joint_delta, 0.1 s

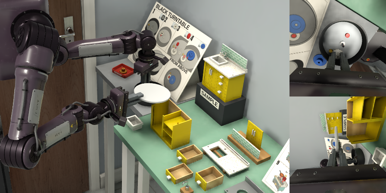R joints -26 36 -37 121 28 1 103, 427 -96 175, 93 34 -11, -10 -4 -99, 7. L joints 20 -3 -6 76 -6 -96 -45, 548 155 52, 0 -1 -100, -85 -53 0, 13. Torso joints 838. Base. Camera -81 -1435 1154, 30 77 -56, 94 -35 3

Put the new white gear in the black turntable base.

R500500500500500501500493 L499502499482500518501487
